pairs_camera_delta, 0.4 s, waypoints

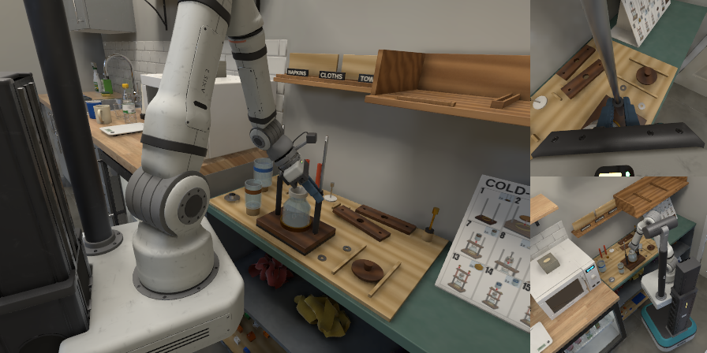R 147 53 780, 64 74 20, -16 38 -91, 17. Base. Camera 520, 4 -92 -40

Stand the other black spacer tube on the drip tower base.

position x=+0 y=+7 z=+3 rotation rx=+0.0 ry=-0.1 rz=+0.2 grip=-17 | base forward=+0 left=+0 turn_left=+0.0
